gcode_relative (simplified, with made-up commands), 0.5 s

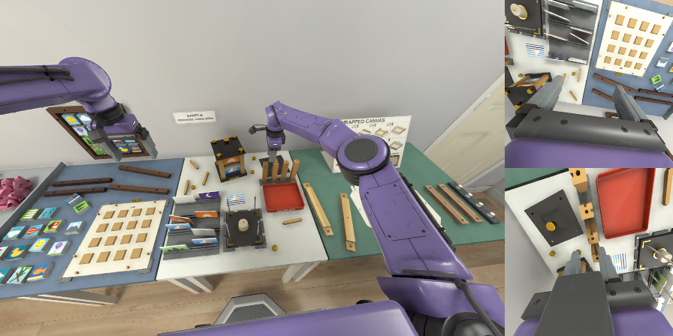R 667 -157 177, 0 1 -100, -100 6 0, 36. L 541 300 351, 0 0 -100, 0 100 0, 94. Base. Camera 129 -9 701, 67 -8 -74, -11 -99 0

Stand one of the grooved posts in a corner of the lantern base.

T1 G91 G1 X-7.0 Y16.1 Z-9.0 A0.0 B0.0 C1.3 S35.5
